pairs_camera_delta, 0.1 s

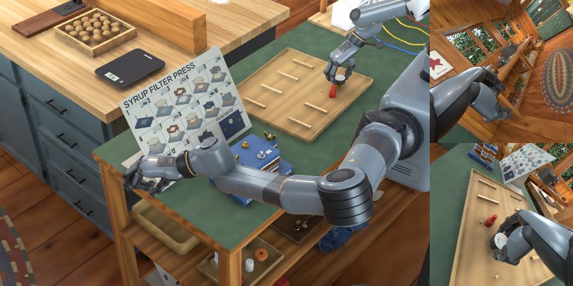R 452 -235 2183, 3 76 65, -94 24 -24, 35, tips 16 21 123, 26 73 124, 6 72 124, -13 40 61. L -175 107 1461, -43 67 60, 90 38 22, 40, tips 17 -18 124, 26 -75 125, 6 -75 124, -13 -40 66. Base. Camera 1294, -3 -76 -65

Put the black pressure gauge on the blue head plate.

R: position x=+0 y=-2 z=-1 rotation rx=+0.1 ry=+0.0 rz=+0.0 grip=-15 thumb thumb_x=+3 thumb_y=+26 thumb_z=-8 index index_x=-1 index_y=-15 index_z=-4 middle middle_x=+0 middle_y=-13 middle_z=-4 ring ring_x=+0 ring_y=+0 ring_z=-2 | L: thumb thumb_x=-1 thumb_y=+0 thumb_z=+0 index index_x=+0 index_y=+0 index_z=+0 middle middle_x=+0 middle_y=+0 middle_z=+0 ring ring_x=+0 ring_y=+0 ring_z=+0 | base forward=+0 left=+0 turn_left=+0.0
